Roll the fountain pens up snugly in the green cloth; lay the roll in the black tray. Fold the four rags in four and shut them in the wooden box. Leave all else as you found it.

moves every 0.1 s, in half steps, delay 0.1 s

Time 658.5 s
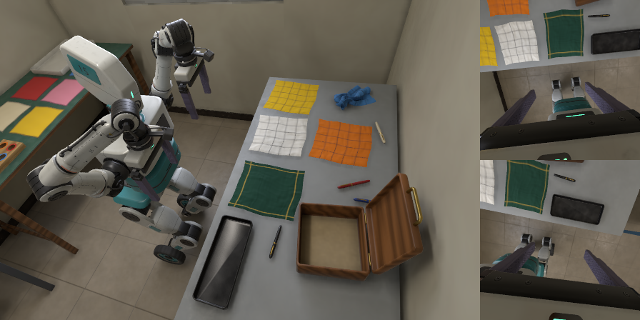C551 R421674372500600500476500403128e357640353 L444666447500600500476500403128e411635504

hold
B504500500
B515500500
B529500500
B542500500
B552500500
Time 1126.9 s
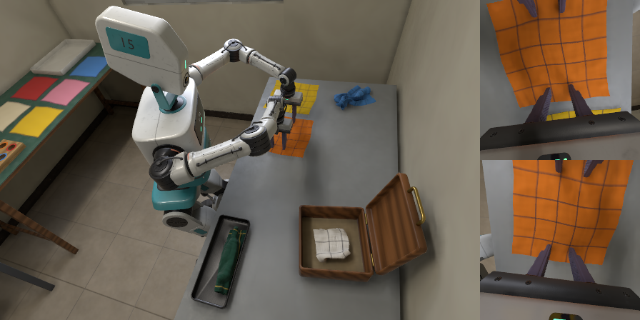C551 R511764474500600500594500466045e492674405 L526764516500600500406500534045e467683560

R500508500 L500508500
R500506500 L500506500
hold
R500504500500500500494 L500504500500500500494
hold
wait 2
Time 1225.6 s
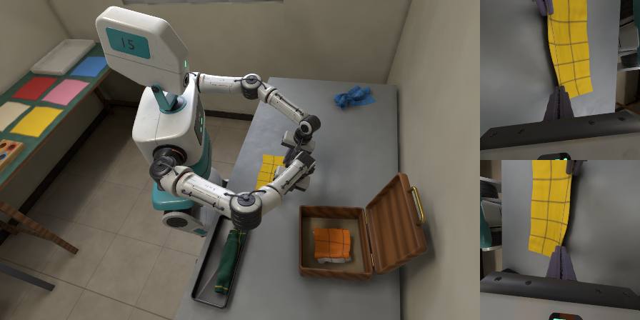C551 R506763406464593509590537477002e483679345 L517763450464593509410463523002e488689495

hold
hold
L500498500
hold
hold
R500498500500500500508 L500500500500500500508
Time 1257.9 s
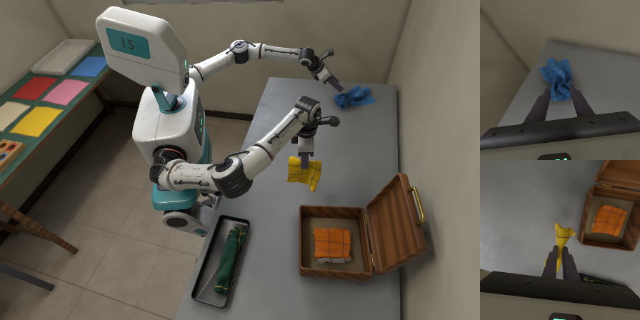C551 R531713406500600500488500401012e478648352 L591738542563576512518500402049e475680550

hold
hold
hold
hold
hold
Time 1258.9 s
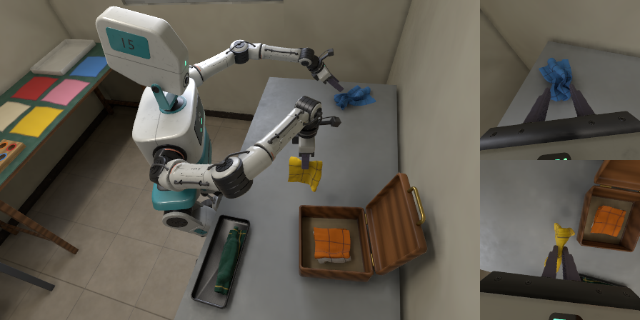C551 R532713405500600500488500401012e478648353 L591738542563576512518500402049e475680550

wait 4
R503500497
R506500493
R506500491
R508500490
R509500486
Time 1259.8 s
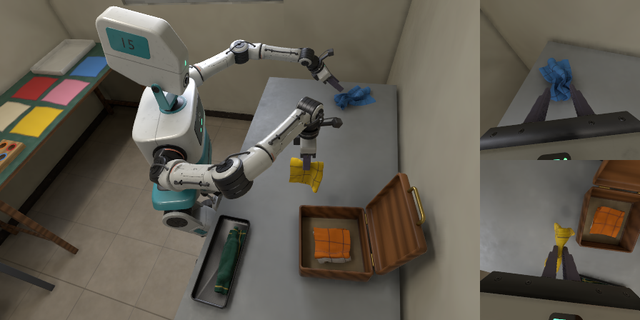C551 R533713404500600500488500401012e478649352 L591738542563576512518500402049e475680550

R510500484
R512500484
R514500483
R514500481
R515500479e498498498
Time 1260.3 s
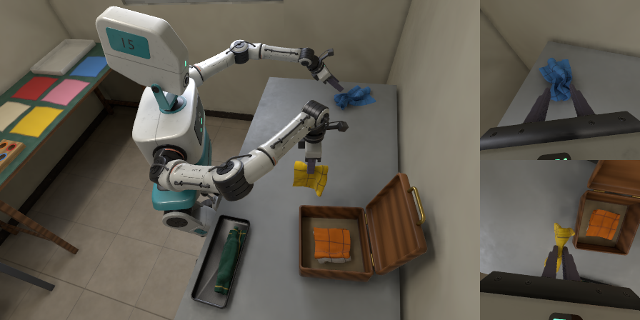C551 R536713399500600500488500401012e479650351 L591738542563576512518500402049e475680550

R516500475
R516498475
R516500471
R516500471
R517502469
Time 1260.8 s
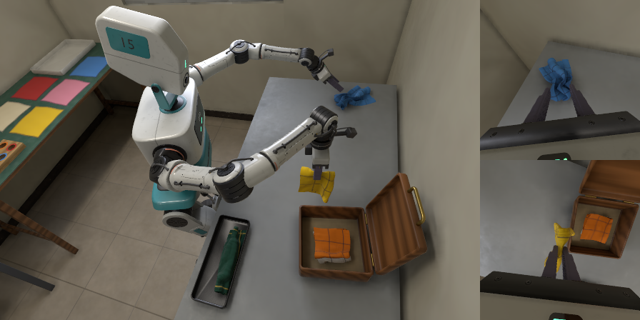C551 R541713392500600500488500401012e479651350 L591738542563576512518500402049e475680550

R518502465
R516500463
R516500463
R516500463
R514500462
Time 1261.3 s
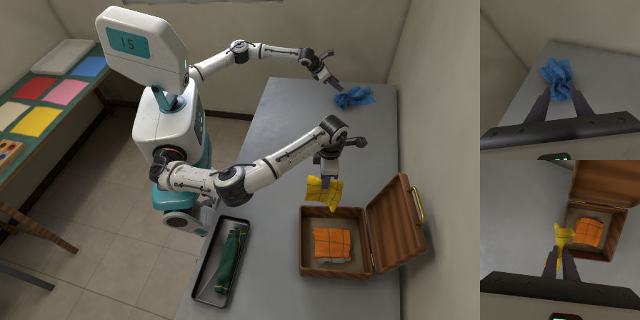C551 R546713382500600500488500401012e479653349 L591738542563576512518500402049e475680550

R512502462e497498497
R512502462
R510500461
R508500461
R506500462
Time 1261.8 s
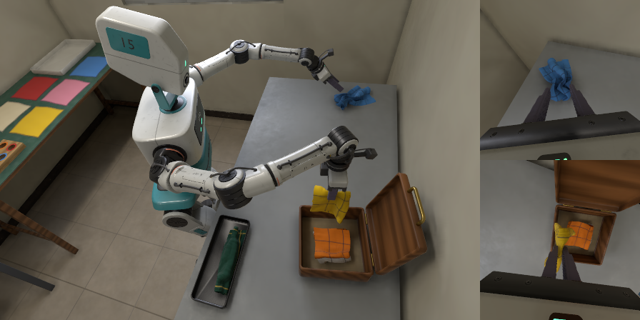C551 R549713372500600500488500401012e478654348 L591738542563576512518500402049e475680550

R506502462
R504502462
R502502464
R502500464
R500502461
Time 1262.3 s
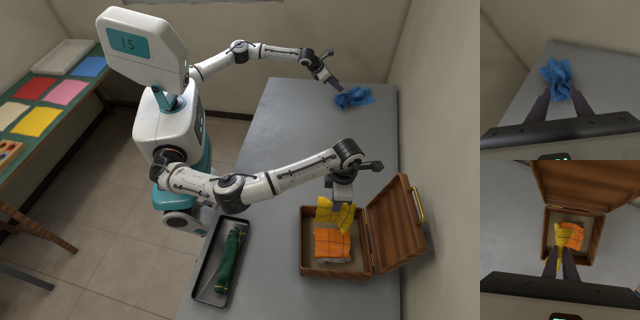C551 R550714362500600500488500401012e478656345 L591738542563576512518500402049e475680550

R498504461
R494506460
R495508458
R495510458e490500488
R493512458
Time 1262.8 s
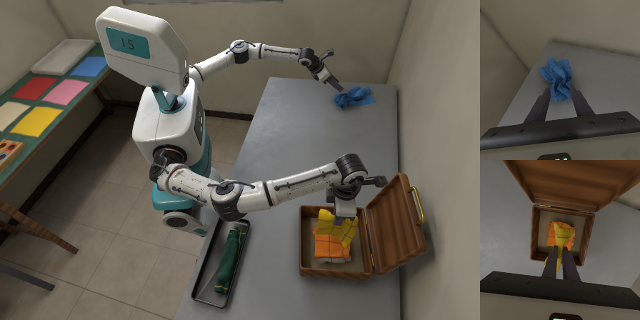C551 R550715350500600500488500401012e476658342 L591738542563576512518500402049e475680550

R494512460
R496514462
R495516466
R494522470498500500500
R496526471496500499500
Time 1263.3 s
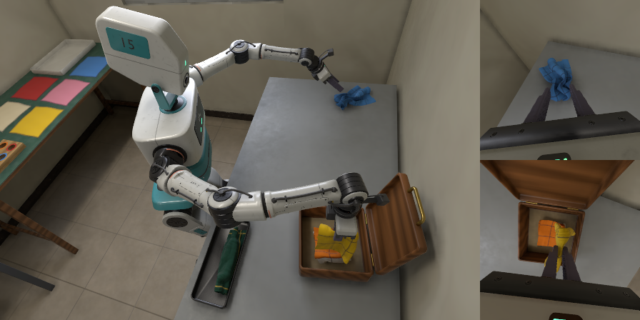C551 R548719340500600500488500401012e474660338 L591738542563576512518500402049e475680550

R497532475496500501500
R498536481496500501500
R499540487494500501500
R499538494492500500500
R501534506490500500500
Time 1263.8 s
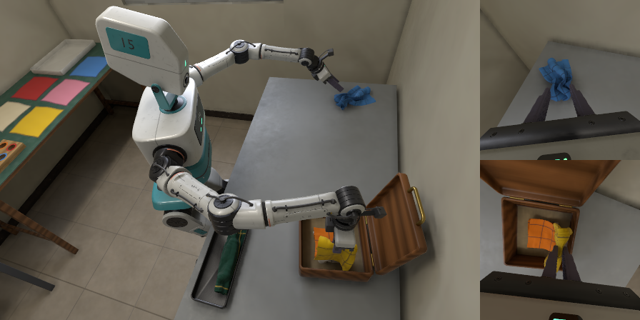C551 R548729334499600495488495401012e473663335 L591738542563576512518500402049e475680550

R502530519489500502500e508498510
R504528529489500502500
R505524534492500500500
R504524531492500500500
R504524529491500502500
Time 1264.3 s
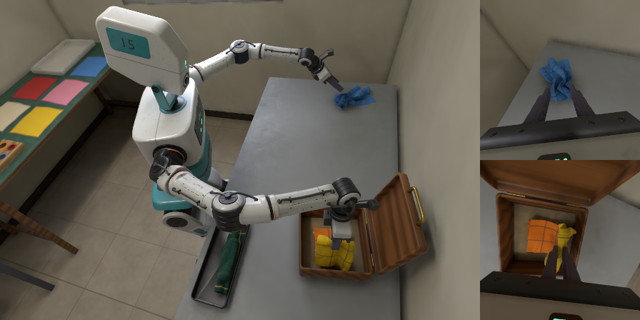C551 R548737341499599486488486402012e475664337 L591738542563576512518500402049e475680550

R504524531491500502500
R504522529492500500500
R504522528494500501500
R504522528494500501500
R503522523492500500500
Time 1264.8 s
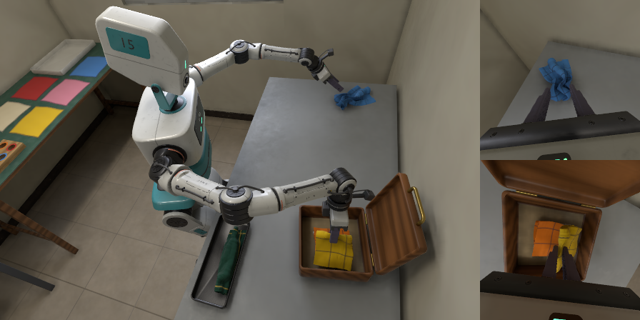C551 R549743349497598478489478403012e479666342 L591738542563576512518500402049e475680550

R504520521492500500500
R504518521494500501500
R502518521496500501500
R502518519494500501500
R503516517494500501500
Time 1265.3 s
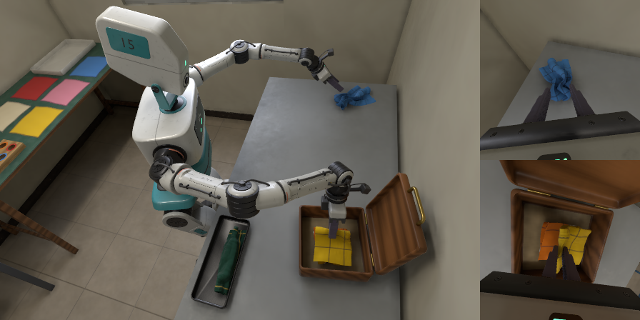C551 R550749355497596471489471405012e483667348 L591738542563576512518500402049e475680550

R503514515494500501500e512502521
R501512513496500501500e514500521
R501510513496500501500
R502510511496500501500
R502510509496500501500
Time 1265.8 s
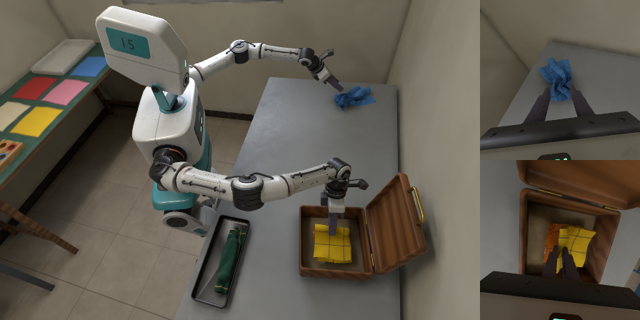C551 R550752359496594466489466407012e486668353 L591738542563576512518500402049e475680550

R500508508496500499500
R501506506496500499500e503512503
R501504506e504516501
hold
hold
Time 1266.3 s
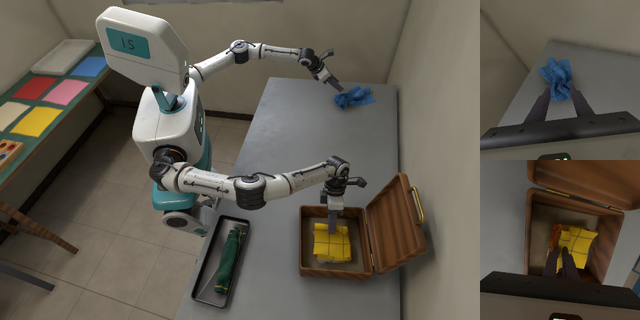C551 R551754361496593463489463408011e488671355 L591738542563576512518500402049e475680550

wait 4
R500500502500500500510
R502500502500500500513
R502498502
R500496502500500500510
R499496504
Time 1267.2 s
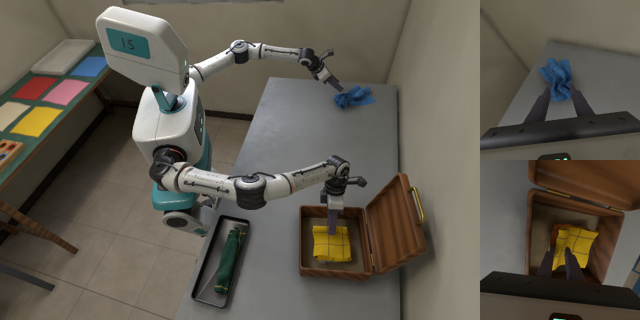C551 R551754361496593463489463408031e488671355 L591738542563576512518500402049e475680550

R501496504500500500503
R502494509
R502492511
R503488515508500500500
R503484517517500497500
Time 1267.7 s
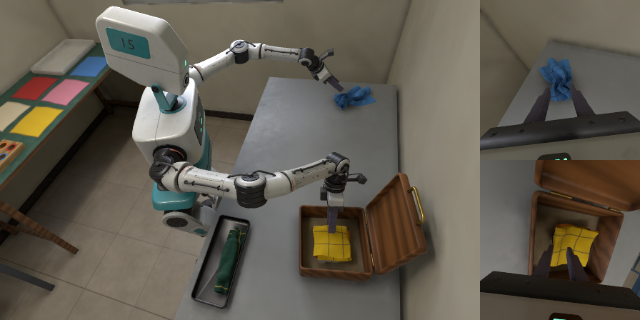C551 R551752363496593464489464407034e488671356 L591738542563576512518500402049e475680550

R500484510515500497500
R499486504513500499500
R501484504515500499500
R502476502517500497503
R500468502519500498500
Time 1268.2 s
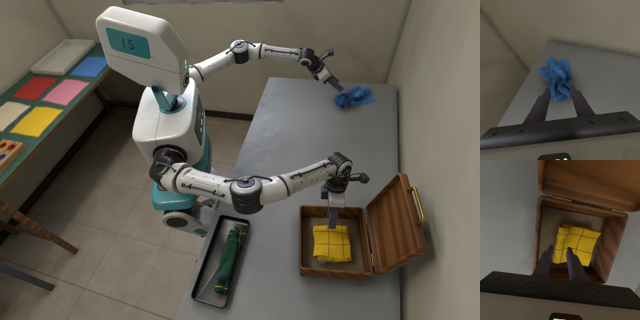C551 R551747366498598478489478403034e485669351 L591738542563576512518500402049e475680550

R500462500519500498507
R501460494515500499500
R502456488511500498511
R507452479511500498500
R510450471510500500515
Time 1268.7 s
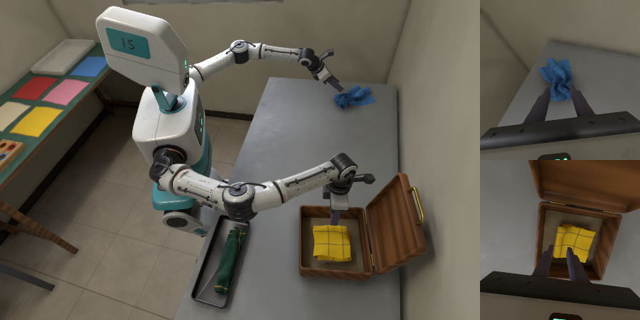C551 R552736364500600492489492401034e481666345 L591738542563576512518500402049e475680550

R511450468508500500500e497482503
R511452468506500499500
R508460471504500499500
R507474479504500499500
R504488489
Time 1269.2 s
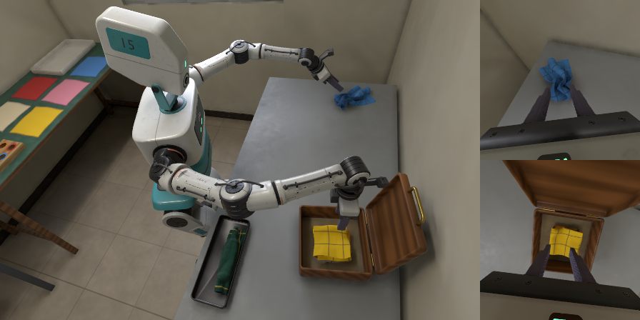C551 R554724356500600500489500401049e480663345 L591738542563576512518500402049e475680550

hold
hold
R500500500
hold
R497498505500498500500 L500500498502504500500e498490500
R493496513500496500500 L500502498506506501500e498492498
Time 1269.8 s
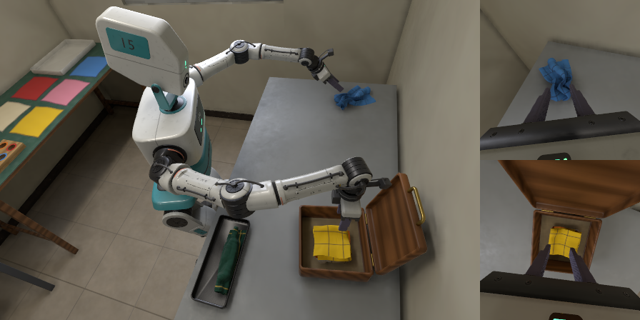C551 R555723355500600500489500401049e481663346 L591738542563576512518500402049e475680550

R492496519500492500500 L499502496508508500500
R489496524500490500500 L497506495510510500500
R486492530500488500500 L499504496512514501500
R484490536500486500500 L497506495514516501500
R481490541500482500500 L495508493516518501500
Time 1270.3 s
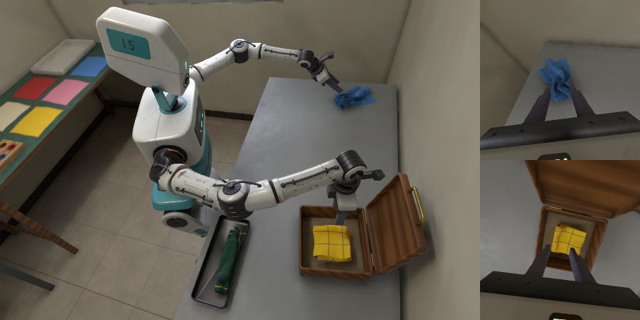C551 R552722361500600500496500400049e479662344 L591739541564576512509508401049e475679550

R478490546500480500500e493486494 L495508493518520502500
R477490550500480500500e496484499 L497506493518522502500
R477490552500480500497 L497508493516522501497
R477494552502478502500 L495510493516520501500
R477494552502478502500 L495508493518520502500
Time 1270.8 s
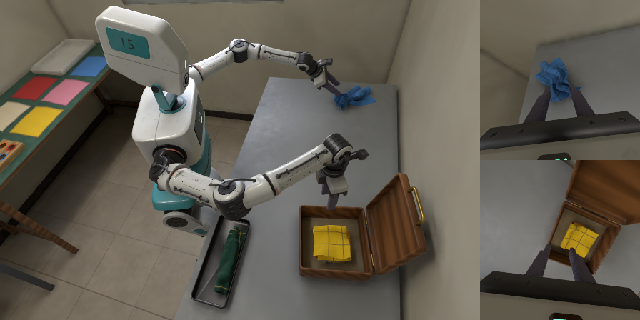C551 R546719373501600499515499401049e477658343 L590741539565575512489524404049e475679551

R477496552500478500500 L496506491518520500500
R477496550500478500500 L498506491518520500500
R477498550502478500500 L498506491518520502500
R477500550502478500500e504490511 L496508491518520502500
R477500550500478500500 L496508491518522502500
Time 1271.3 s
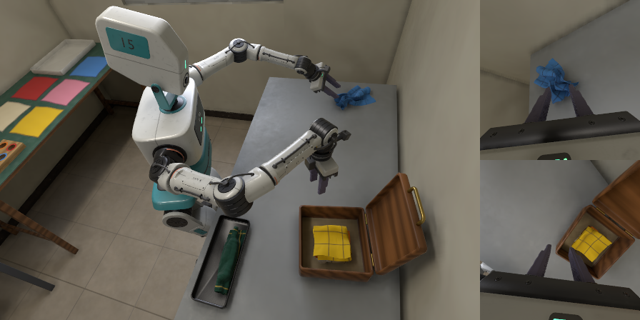C551 R539718387500600500535500406046e478658344 L589743537567574512471540413046e474679551

R479498551500478500500 L497508493518522502497
R479500551500480502500 L497506493516520501500
R477502550502480502500 L496508491516520501497
R477502550502478500500 L495508493518520500500
R477502548500478500500 L495508493518520500500
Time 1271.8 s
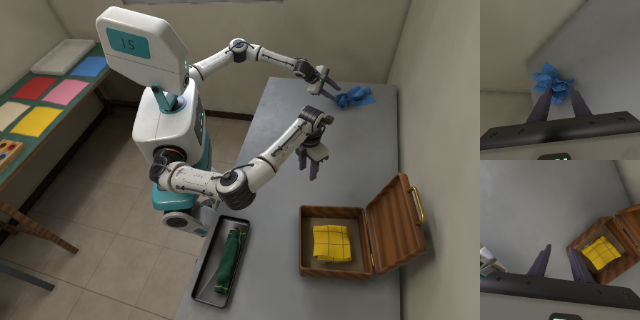C551 R533718401500600500554500416046e480656349 L588745534568573511454553429043e474679552

R477500548500478500500e508490520 L495506493518520502500e500492498
R477500550500478500500 L497506493518520502500
R479502551500478500500 L498508489518522502500
R479504549502478500500 L496510491518520502500
R479504549502478500500 L495510493518520502500
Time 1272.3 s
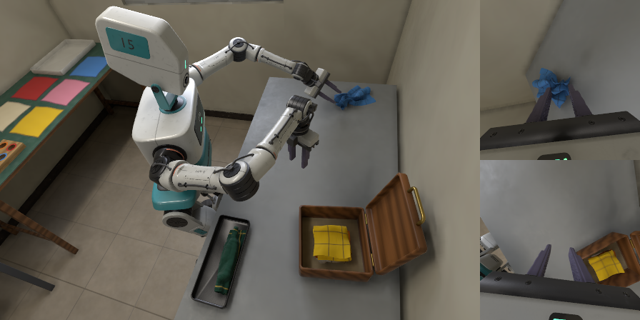C551 R526718415500600500570500429046e482654354 L587747532569572510441563450043e474678552

R479502549500480500500 L496506491516520501497
R480504547500480500500 L496508491516520501500
R480504545500480500500e509494526 L495508493518520500500
R481504539500482500500e507494526 L495508493518520500500
R484504536500484500500e506498522 L497506493514518501500
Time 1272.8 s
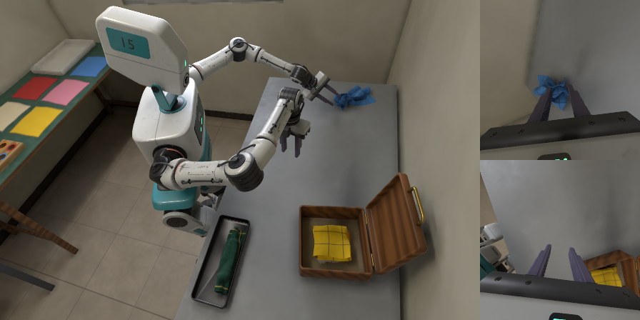C551 R521719428500600500583500444046e485654362 L586750530570571509433569473040e473678552

R487504530502486500500e506500518 L497506493512514502500
R489504524502490500500 L499504496510512500500
R490502518500492500500 L499502496508510500500
R495502513500494500500 L498502498506506501500
R498500508
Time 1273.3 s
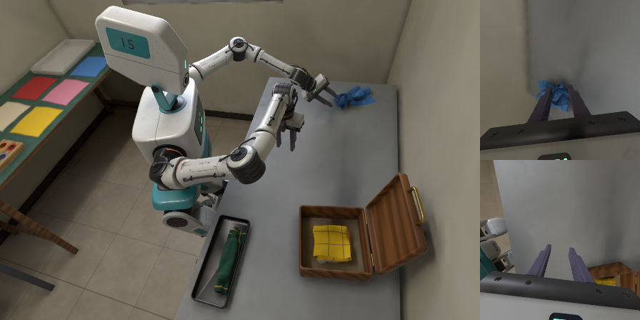C551 R517720435500600500589500455046e487654367 L586751529570571507430571490040e473678552

R500500502
L500500500
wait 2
L504504501
L510508500
L516512499
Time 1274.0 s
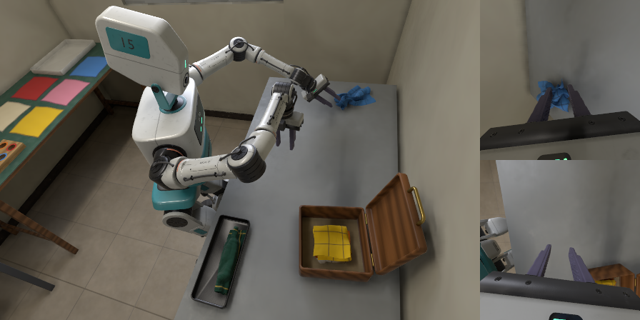C551 R516720436500600500590500456046e487654367 L586751529570571508429570492040e474678552

L520516500
L522518503
L522516503
L524518503
L524518501
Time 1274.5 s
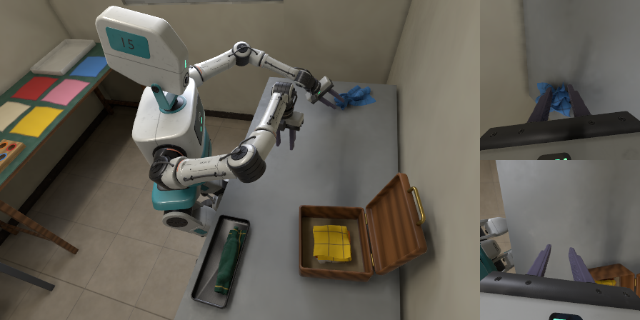C551 R517720436500600500590500456046e487654367 L591756529570571508429570492040e477682547

L522518503
L522514503
L518512502
L512510502500500500491
L506508499
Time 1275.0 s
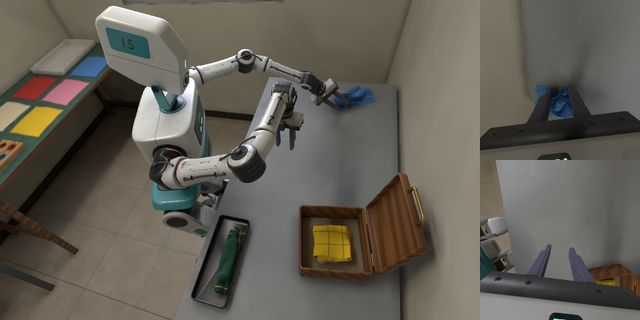C551 R517720436500600500590500456046e487654367 L597760530570571508429570492040e481687540

L502506500500500498482
L500506500
L500506500500500500490
L502506500
L502506500500500500495
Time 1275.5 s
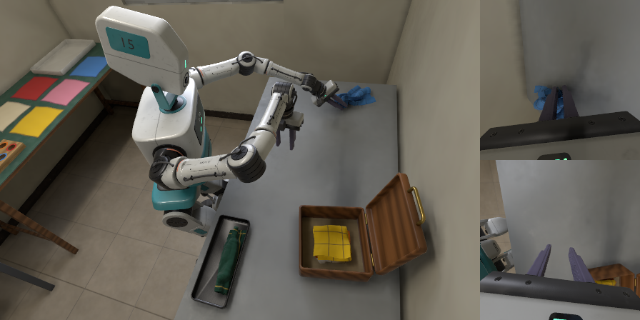C551 R517720436500600500590500456046e487654367 L598762530570571507430571492012e481689539

L500506500
L500504500
hold
L500502500
L500502500500500500495
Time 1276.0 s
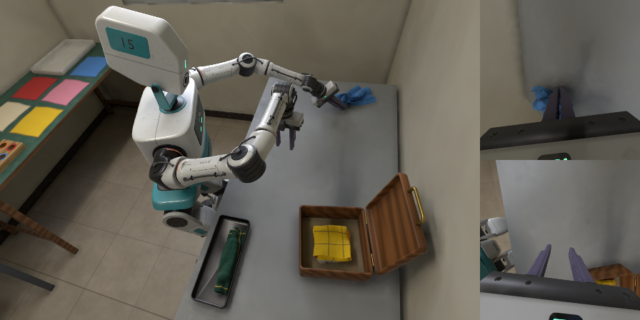C551 R517720436500600500590500456046e487654367 L598763530570571507430571492005e481690538

hold
hold
hold
hold
L498494500
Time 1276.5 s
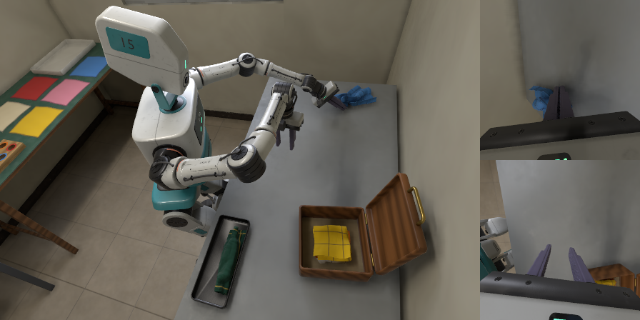C551 R517720436500600500590500456046e487654367 L598763530570571507430571492003e481690538

R500500500502498498500 L496488499e501484504
R500502500504498499500 L494482499
R500502500505498497500 L492478498
R502500502505498497500 L491474496
R502498502507498497500 L489470496
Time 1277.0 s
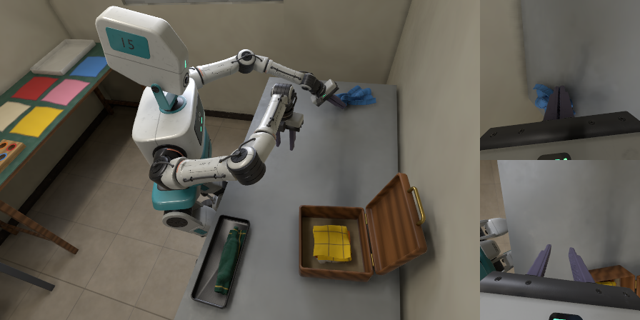C551 R517720436501600503590500457046e486654365 L597760529570571507430571492003e481686540

R502500502509498496500 L487466495
R502502502509498496500 L485464495
R500500502509498496500 L483458492500502502500
R500500502511498494500 L481454492
R502500502511496494500 L478452489500504502500e486462519
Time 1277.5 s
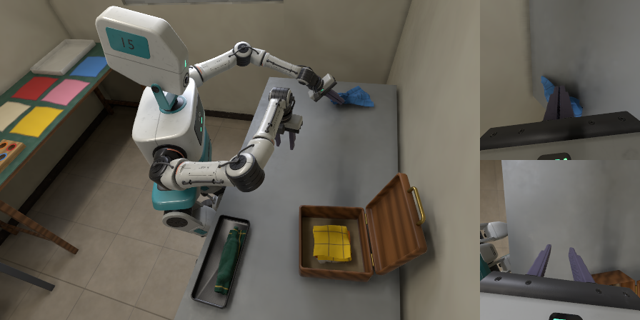C551 R517720437505599510591500459046e485656360 L593750528570571507430571492003e478679546

R502502502511496494500 L474450488
R501502504511496494500 L472450486500504502500
R502500502514498493500 L472448486500504502500
R502498502514498493500 L471448484500504502500
R500500502513496495500 L469448483500504502500
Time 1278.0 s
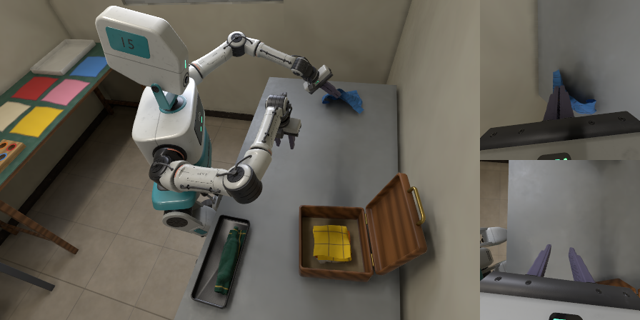C551 R517721438510597522592499462046e483659353 L586736524570572505429570495003e473670551

R501502504513496495500 L469450483500504502500
R502500502512496492500 L467450483500506502500
R500498502512496492500 L467450483e479472514
R500500502513496495500 L467452483500504502500e479468510
R502500502513496495500 L467452483502504502500
